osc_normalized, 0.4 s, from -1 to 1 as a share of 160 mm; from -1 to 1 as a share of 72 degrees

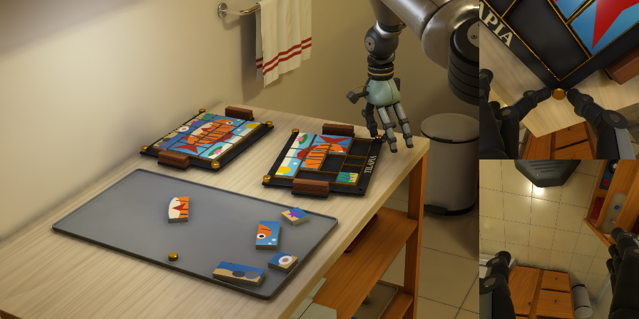R 405 72 1057, 0 0 -100, 0 100 0, 126, tips 0 -75 145, 23 74 147, 0 74 147, -23 74 147. L 586 453 881, 0 0 -100, 72 69 -1, 20, tips 0 19 145, 23 -87 140, 0 -18 147, -23 -87 141. Base. Camera -1029 272 1632, 85 28 -45, 29 -96 -6

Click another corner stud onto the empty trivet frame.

[0.000, 0.000, 0.000, 0.000, 0.000, 0.000, -1.00, 0.000, 0.000, 0.000, 0.000, 0.000, 0.000, 0.000, 0.000, 0.000, 0.000, 0.000, 0.000, 0.001, 0.001, 0.008, 0.000, 0.000, 0.000, 0.61, 0.000, 0.000, 0.000, 0.000, -0.080, -0.051, 0.000, 0.000, 0.000, 0.000, -0.082, -0.059, 0.000, 0.000, 0.000]
